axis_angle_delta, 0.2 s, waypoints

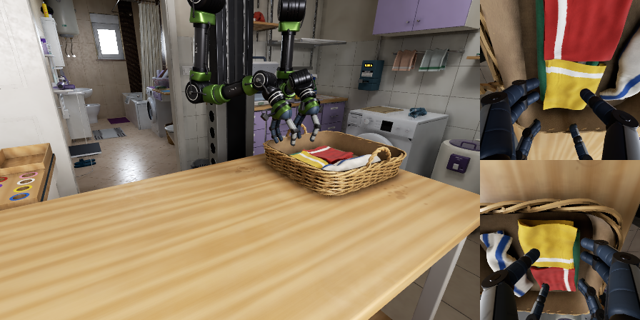R 426 -73 989, 9 19 -98, -100 0 -9, 62, tips 0 -40 146, 12 40 147, -12 39 146. L 428 29 990, 9 -16 -98, 100 0 10, 62, tips 0 40 145, 12 -39 147, -12 -39 147. Base. Camera 1115 -705 1263, -79 49 -36, 53 85 0

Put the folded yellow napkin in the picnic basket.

right position: 0.9 0.0 2.7; rotation: 0.06 1.00 -0.02 1.7; gripper: 6.3; thumb: 0.0 -0.1 0.0; index: 0.0 0.0 0.0; middle: 0.0 0.0 0.0
left position: 0.8 0.0 2.7; rotation: 0.14 0.99 0.00 1.9; gripper: 6.2; thumb: 0.0 0.0 0.0; index: 0.0 0.0 0.0; middle: 0.0 0.0 -0.1
base: 0.0 0.0 0.0
